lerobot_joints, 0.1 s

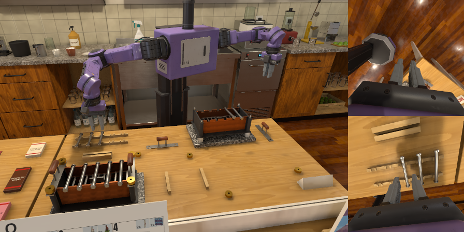R joints 104 137 73 117 43 108 -28, 193 -597 87, 0 0 -100, -41 -91 0, 30. L joints 107 88 83 131 -42 -121 -2, 370 331 213, 0 0 -100, 100 6 0, 18. Torso joints 751. Base. Camera 1112 -771 636, -73 47 -49, 54 84 0
{"right_j1.pos": 104.4, "right_j2.pos": 137.2, "right_j3.pos": 73.0, "right_j4.pos": 117.1, "right_j5.pos": 42.9, "right_j6.pos": 107.7, "right_j7.pos": -28.5, "right_grip.pos": 32, "left_j1.pos": 106.8, "left_j2.pos": 88.2, "left_j3.pos": 83.5, "left_j4.pos": 130.7, "left_j5.pos": -41.6, "left_j6.pos": -120.7, "left_j7.pos": -2.1, "left_grip.pos": 19, "t1.pos": 751.3, "forward.pos": 0.0, "left.pos": 0.0, "turn_left.pos": 0.0}

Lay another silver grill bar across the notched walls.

{"right_j1.pos": 106.1, "right_j2.pos": 137.5, "right_j3.pos": 68.6, "right_j4.pos": 116.4, "right_j5.pos": 41.9, "right_j6.pos": 104.4, "right_j7.pos": -26.9, "right_grip.pos": 32, "left_j1.pos": 106.8, "left_j2.pos": 88.1, "left_j3.pos": 83.5, "left_j4.pos": 130.8, "left_j5.pos": -41.6, "left_j6.pos": -120.7, "left_j7.pos": -2.0, "left_grip.pos": 20, "t1.pos": 751.3, "forward.pos": 0.0, "left.pos": 0.0, "turn_left.pos": 0.0}
